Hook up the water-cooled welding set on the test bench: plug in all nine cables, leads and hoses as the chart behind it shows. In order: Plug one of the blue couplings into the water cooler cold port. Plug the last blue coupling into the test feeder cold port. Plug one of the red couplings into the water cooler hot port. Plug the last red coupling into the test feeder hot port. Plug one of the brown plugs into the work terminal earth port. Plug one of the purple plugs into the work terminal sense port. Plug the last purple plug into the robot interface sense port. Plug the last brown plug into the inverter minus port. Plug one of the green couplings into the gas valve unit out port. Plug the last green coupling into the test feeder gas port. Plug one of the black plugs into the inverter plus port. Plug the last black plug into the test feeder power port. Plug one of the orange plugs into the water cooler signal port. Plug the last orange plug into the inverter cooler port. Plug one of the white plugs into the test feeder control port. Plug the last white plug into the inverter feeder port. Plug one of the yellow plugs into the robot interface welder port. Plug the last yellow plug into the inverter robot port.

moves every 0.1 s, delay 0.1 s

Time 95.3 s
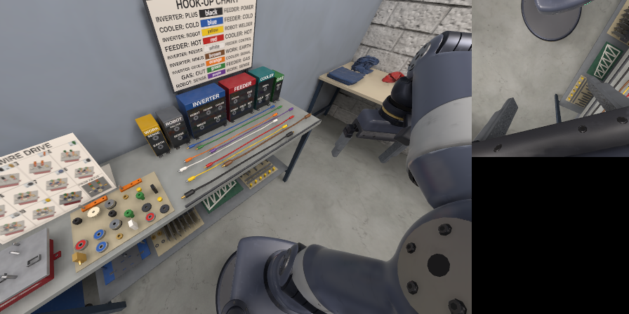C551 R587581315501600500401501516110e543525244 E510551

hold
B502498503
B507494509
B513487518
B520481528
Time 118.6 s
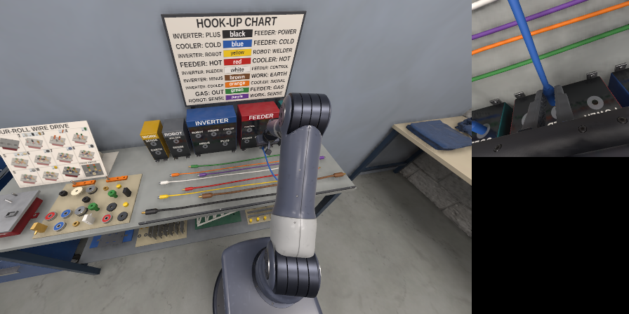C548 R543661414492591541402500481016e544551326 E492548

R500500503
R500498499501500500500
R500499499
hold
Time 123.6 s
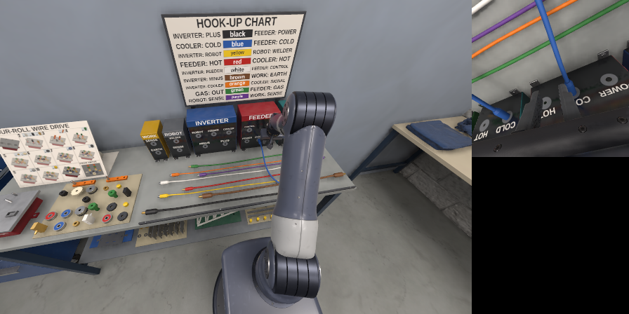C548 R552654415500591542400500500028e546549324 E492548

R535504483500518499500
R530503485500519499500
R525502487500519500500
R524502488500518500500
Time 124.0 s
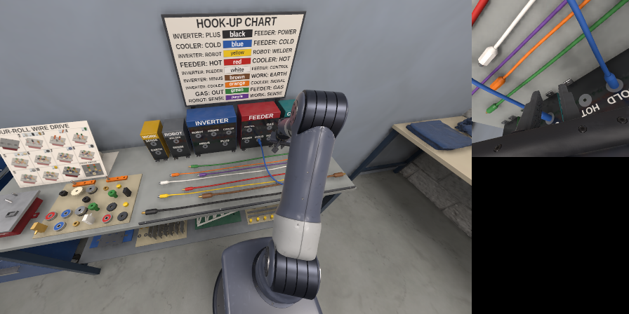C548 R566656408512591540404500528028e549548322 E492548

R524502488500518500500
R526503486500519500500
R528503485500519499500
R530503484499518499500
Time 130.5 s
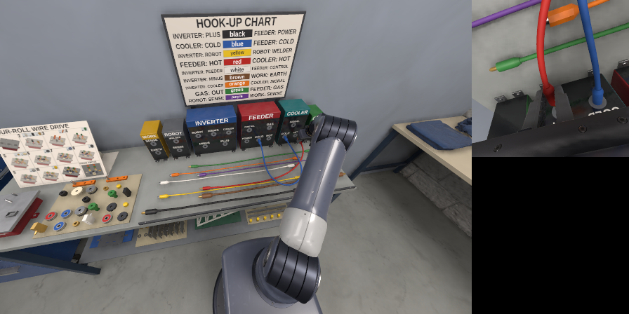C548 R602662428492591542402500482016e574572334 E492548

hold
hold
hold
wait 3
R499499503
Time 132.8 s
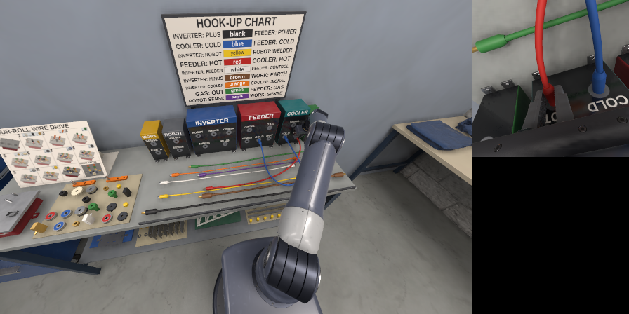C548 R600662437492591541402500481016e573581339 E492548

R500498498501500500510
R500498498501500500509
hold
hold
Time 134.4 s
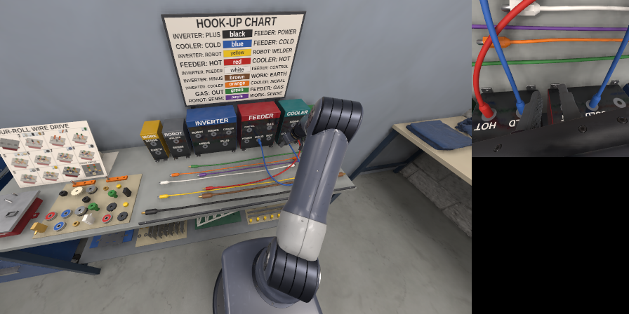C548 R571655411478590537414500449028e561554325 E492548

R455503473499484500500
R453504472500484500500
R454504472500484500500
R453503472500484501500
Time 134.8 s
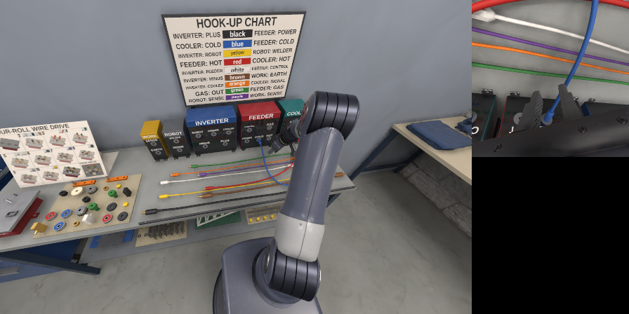C548 R551657400471591530430501429028e555549321 E492548

R453503472500484501500
R454503472500484500500
R454504472500484500500
R454504471499484501500
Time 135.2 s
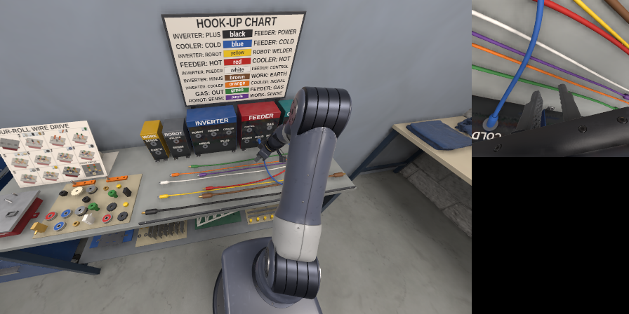C548 R531659388464591522449501414028e547544318 E492548

R455503472499484501500
R454503472500483500500
R454504471500484500500
R455504471500484500500
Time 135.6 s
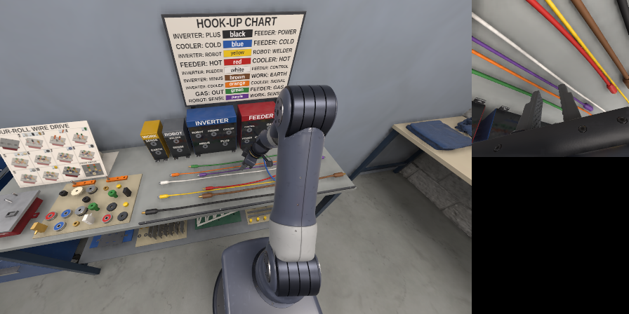C548 R510661375460591512471500404028e538542315 E492548

R455503472500484501500
R454503472500484501500
R455504472500484500500
R455504471500484500500
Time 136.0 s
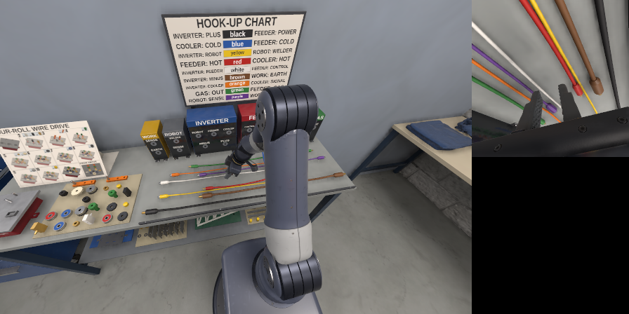C548 R490663363458591502495500400028e528542313 E492548

R458503473499485501500
R475501483499490501500
R492500495
hold
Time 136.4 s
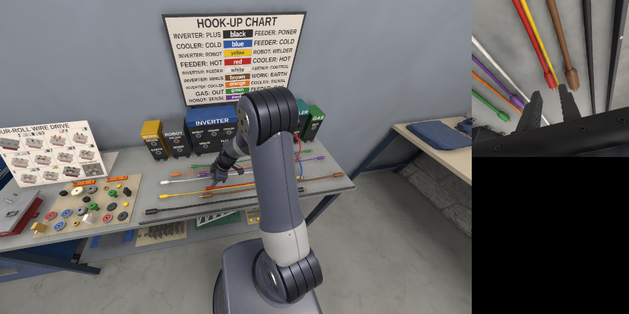C548 R476664354458591494513500401028e520542312 E492548

hold
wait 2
R502500499
hold
R502499499
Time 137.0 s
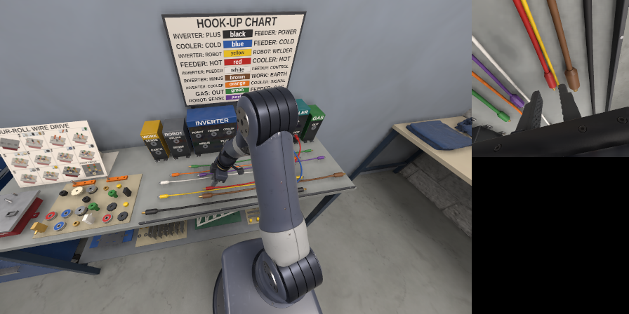C548 R476664354458591494513500401028e520543312 E492548

hold
hold
hold
R492508499500499500496
R485517499
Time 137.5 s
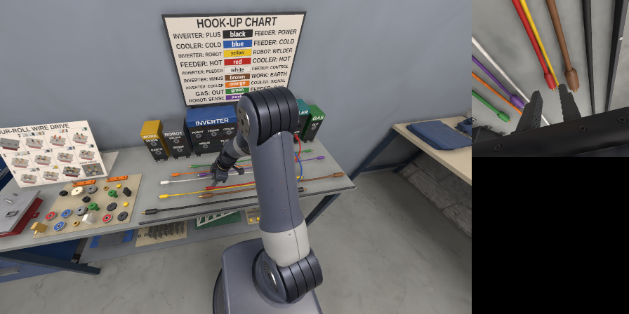C548 R476664354458591494513500401028e520542312 E492548

R488521499
R495518500
R499514500501500500500
R500511500
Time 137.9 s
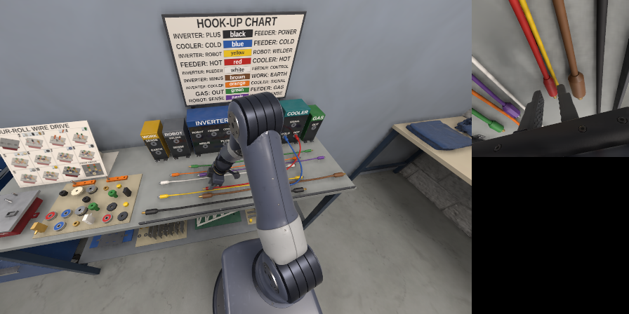C548 R472673354458591494514499401024e515547317 E492548

R500506506
R499501513
R500502509
R501505502
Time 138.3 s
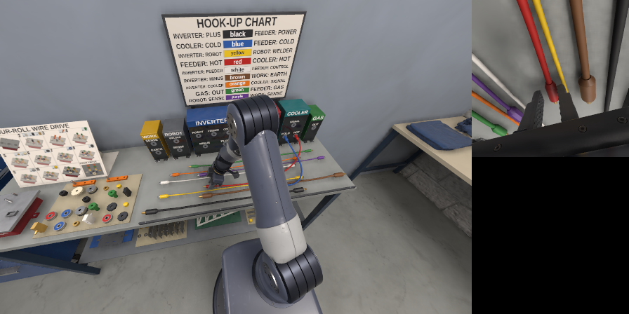C548 R471675358458591494514500401024e514550320 E492548

hold
R501501499
hold
R501499499500500500476
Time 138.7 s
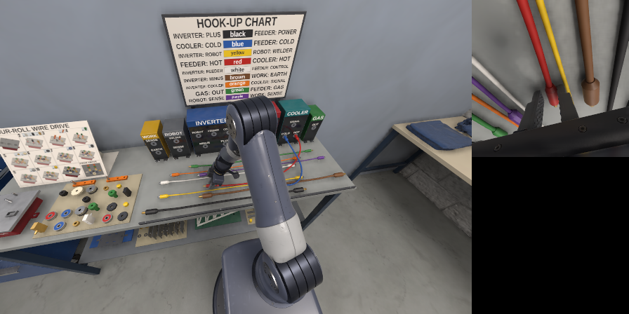C548 R471677357458591494514500401024e514551321 E492548

hold
hold
hold
hold
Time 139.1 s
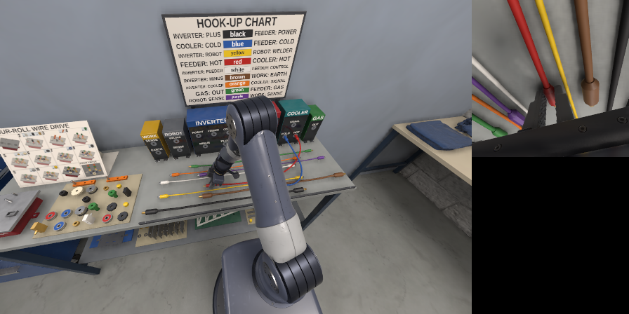C548 R471677357458591494514500401015e514551321 E492548

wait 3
R503483501
R506466503500501500500
R513462507500507500500
R519466511500513500500
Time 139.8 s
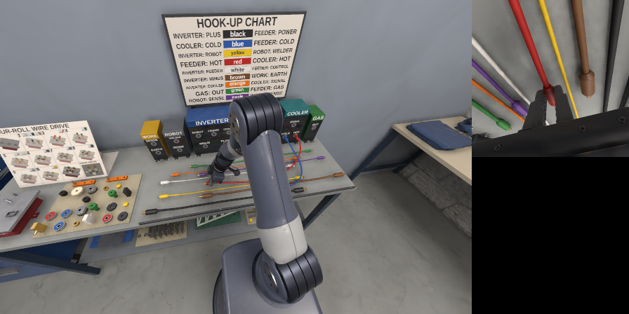C548 R472670358458591495513500401015e516547317 E492548

R525464515500516500500
R530460518500518500500
R535460520500518500500
R538465522500518500500
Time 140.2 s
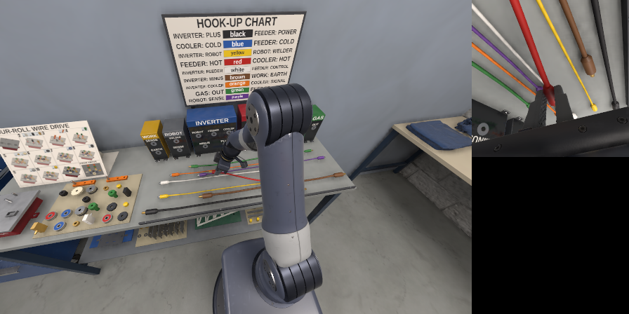C548 R483654365458591504490500401015e525539308 E492548

R540474524500518500500
R541483523500518500500
R539491521500518499500
R538496521500519499500
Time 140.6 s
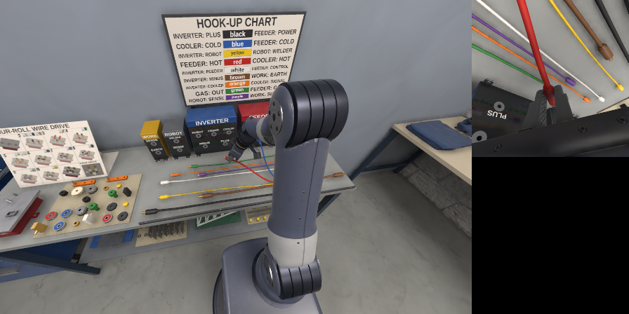C548 R500642375460590515463500407015e533535302 E492548

R541502522500519499500
R545506524500519500500
R548506525500519500500
R549506525500519499500
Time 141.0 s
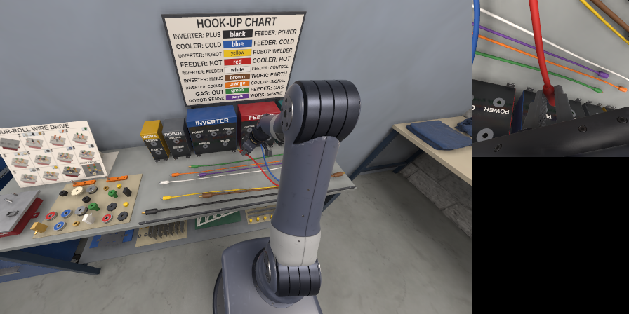C548 R517642385466591526438499421015e539536305 E492548

R546507524500519499500
R541507522501519499500
R537507520501519499500
R534508520500519499500
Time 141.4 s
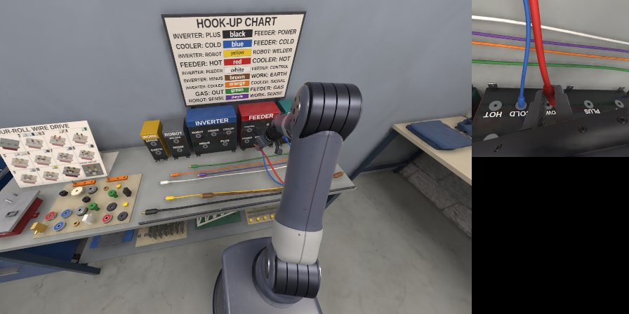C548 R537645396475591534418499443015e545539311 E492548

R536515524500517500500
R536522529500514500500
R532529531500515499500
R523530530500516499500
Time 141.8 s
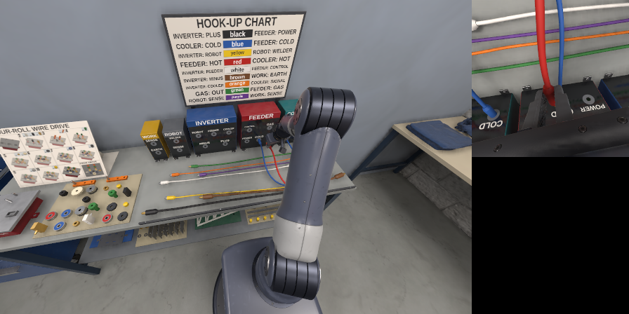C548 R553652407485591539406499465015e550546320 E492548

R512522527501511499500
R505511523501505499500
R501504513
hold
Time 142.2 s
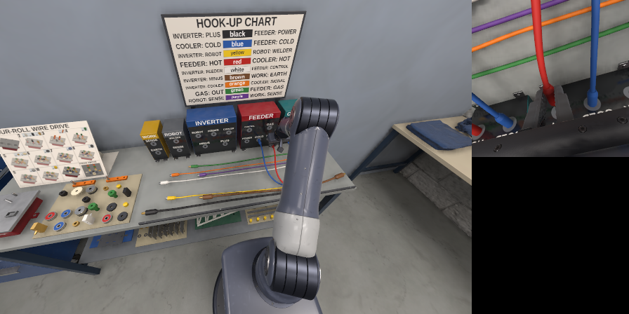C548 R559662419492591541402500482015e552556330 E492548

hold
hold
hold
hold
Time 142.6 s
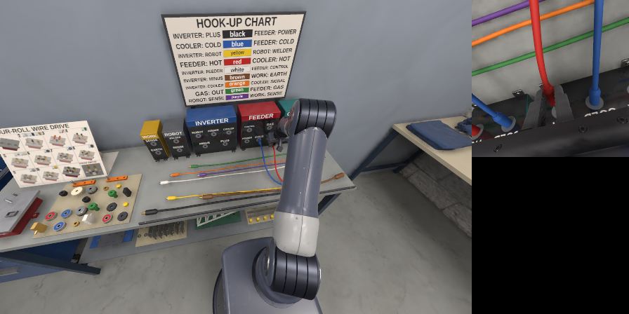C548 R559662420493591541402500482015e552557331 E492548

hold
R499498499
hold
hold
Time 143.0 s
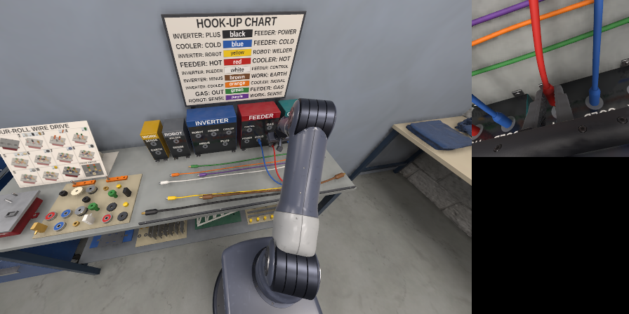C548 R559662420493591541402500482015e552557331 E492548

hold
R499500503
R498500507
R498500509
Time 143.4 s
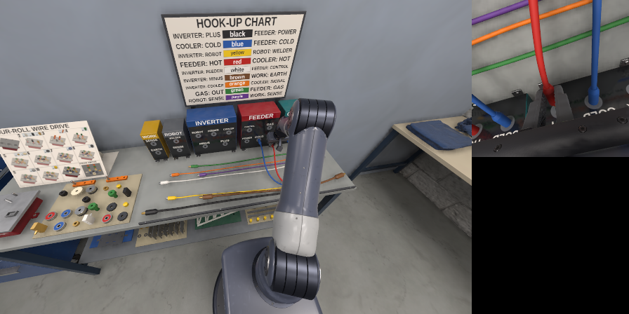C548 R558662421493591541402500482015e551557331 E492548

R499499509
R498499509
R498499510
R498499510
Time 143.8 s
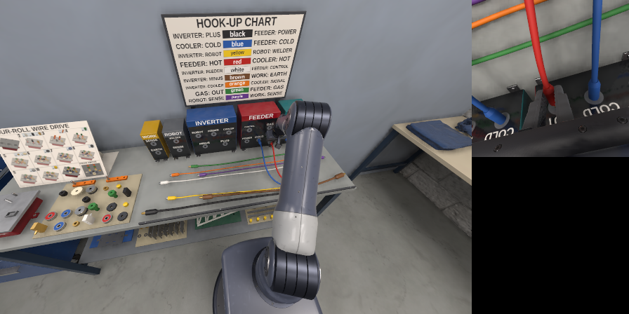C548 R558662425493591541402500482015e551560333 E492548

R498499512
R498499513
R497499514
R498500513
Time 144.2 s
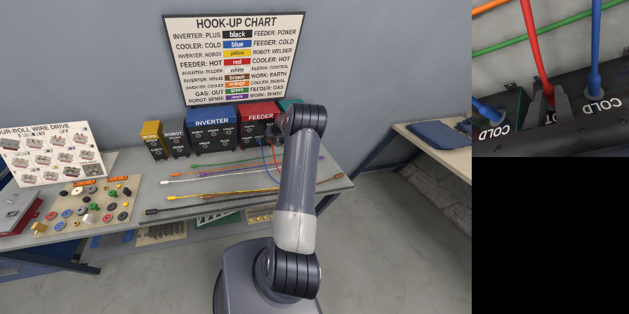C548 R557662429493592539402500482015e551563336 E492548

hold
hold
R500499504
R501498498
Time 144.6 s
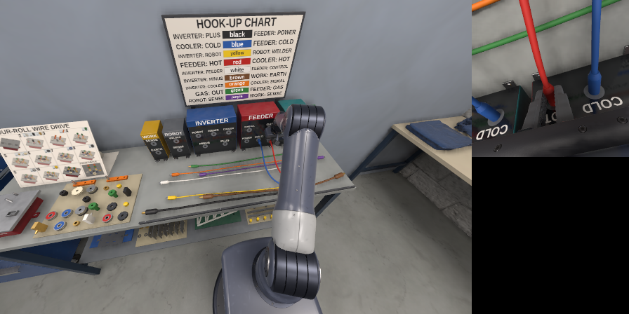C548 R557662430493592539402500481015e550564337 E492548

R501498497
hold
hold
R501498498501500501510
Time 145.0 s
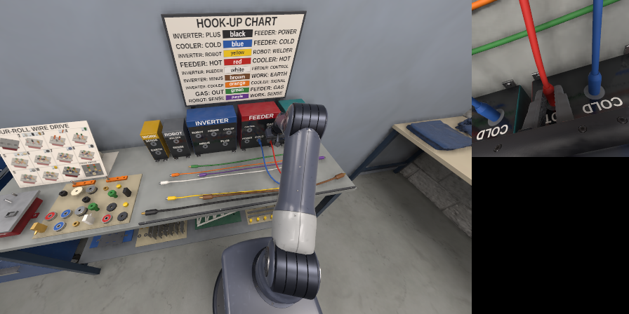C548 R557662429493591541402500482015e551562335 E492548

R501498498501500501509
R501499498500500500500
hold
R499497497500500500503
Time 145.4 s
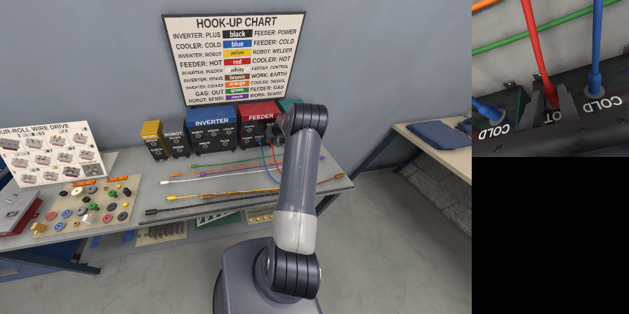C548 R557662428492591541402500482024e551562335 E492548

R498482484
R495469471500499500500
R486475466500492500500
R475492467500486500500
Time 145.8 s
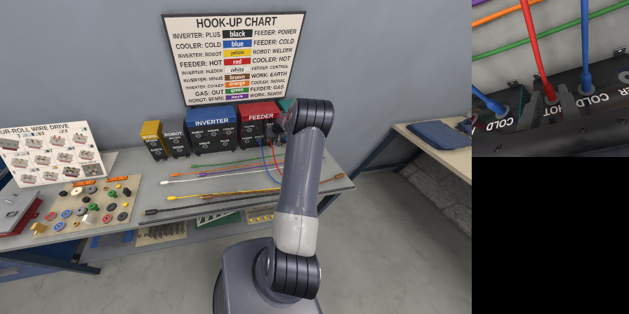C548 R556655422492591541402500481027e550555329 E492548

R467502466500486500500
R463504464500487500500
R466503468500486500500
R474503474500484500503
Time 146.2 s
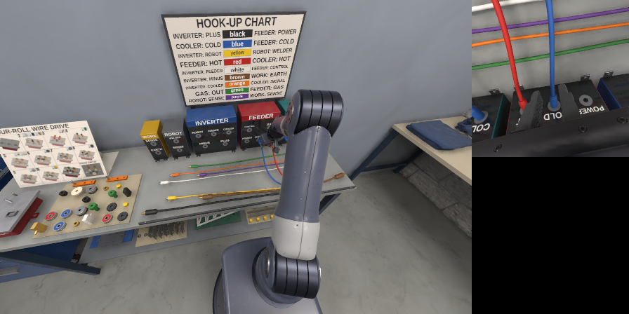C548 R543654407484591539407500462027e546547321 E492548

R477503477499482501500
R475503476499481501500
R470503471500481500500
R466504467500482500500
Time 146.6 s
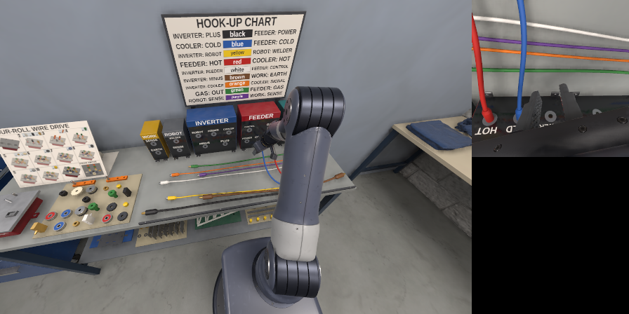C548 R532656397474591533421500439030e543544317 E492548

R463504464500481500500
R464504464500481501500
R465504464500481501500
R465505464499481500500
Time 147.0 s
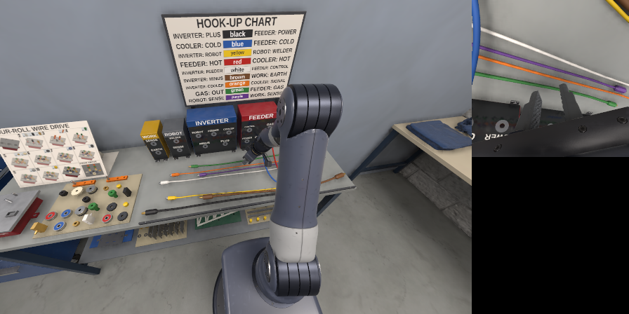C548 R516658382466591525441501419030e538540313 E492548

R464505464499481500500
R464505464500481501503
R465504464500482501500
R465504464500481500500
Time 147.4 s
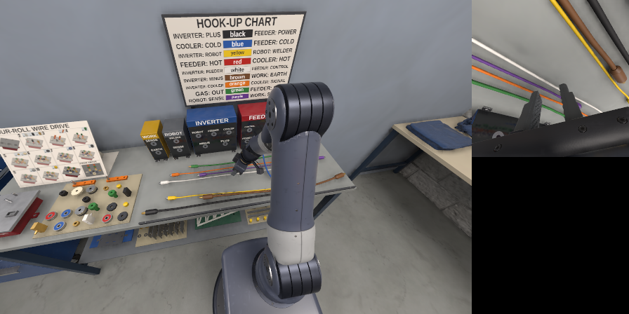C548 R500660366460591514466500406031e532539310 E492548

R465504464500481500500
R465505464499481501500
R466505464499481501500
R469504467500483500500
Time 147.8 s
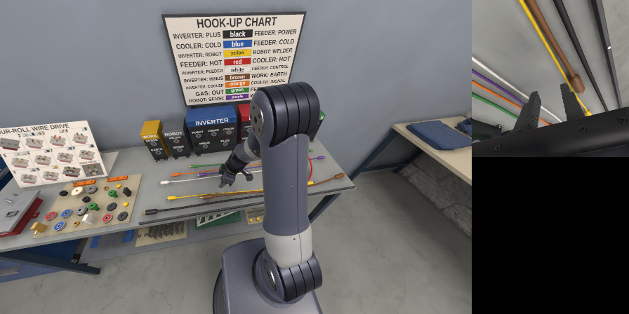C548 R485663350458591502494500400033e524538307 E492548

R481502479500490500500
hold
hold
R501499500500500501500
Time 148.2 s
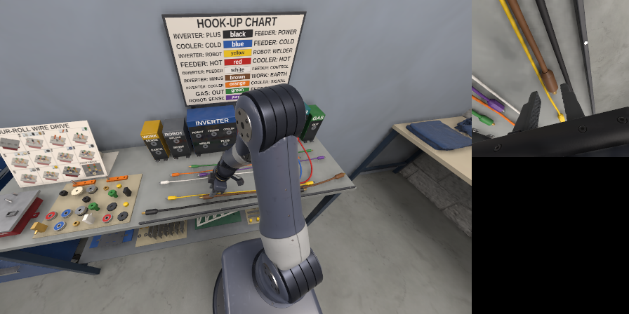C548 R476664341459591495511500401033e519538305 E492548

hold
hold
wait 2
R501500501
R502500501
